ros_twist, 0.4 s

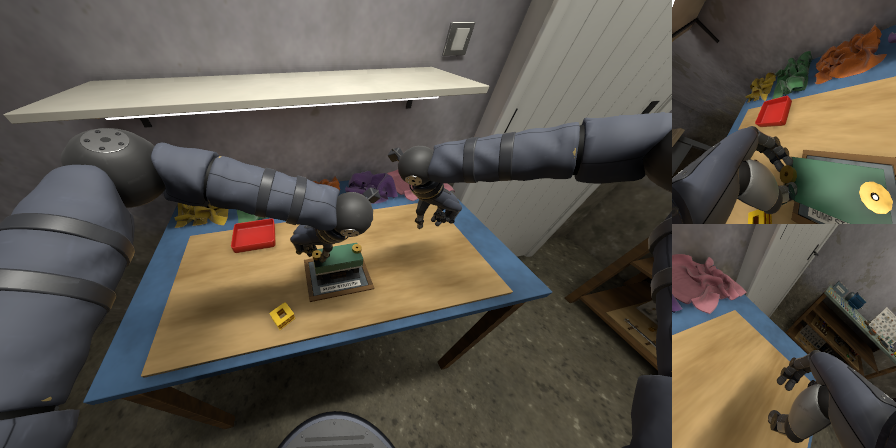R 566 -266 148, 0 0 -100, 33 -94 0, 36, tips 15 22 124, 24 72 125, 6 72 125, -10 40 66, -21 39 60. L 492 32 119, 0 0 -100, -65 -76 0, 21, tips 14 -28 124, 24 -63 125, 6 -63 126, -10 -42 56, -22 -42 51. Base. Head -2 43. Camera 133 -3 556, 73 -2 -69, -3 -100 0

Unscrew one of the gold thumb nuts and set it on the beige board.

right_twist: {linear: {x: 0.000, y: 0.000, z: 0.000}, angular: {x: 0.00, y: 0.00, z: 0.00}}
right_gripper: {position: 0.036}
right_thumb: {thumb_x: 0.000, thumb_y: 0.000, thumb_z: 0.000}
right_index: {index_x: 0.000, index_y: 0.000, index_z: 0.000}
right_middle: {middle_x: 0.000, middle_y: 0.000, middle_z: 0.000}
right_ring: {ring_x: 0.000, ring_y: 0.000, ring_z: 0.000}
right_little: {little_x: 0.000, little_y: 0.000, little_z: 0.000}
left_twist: {linear: {x: 0.000, y: 0.001, z: 0.000}, angular: {x: -0.01, y: 0.01, z: -2.10}}
left_gripper: {position: 0.029}
left_thumb: {thumb_x: 0.003, thumb_y: 0.008, thumb_z: 0.000}
left_index: {index_x: 0.000, index_y: -0.011, index_z: 0.000}
left_middle: {middle_x: 0.000, middle_y: -0.012, middle_z: 0.001}
left_ring: {ring_x: 0.000, ring_y: 0.006, ring_z: 0.015}
left_little: {little_x: -0.001, little_y: 0.003, little_z: 0.008}
cmd_vel: {linear: {x: 0.000, y: 0.000}, angular: {z: 0.000}}
head: {pan: 0.00, tilt: 0.00}
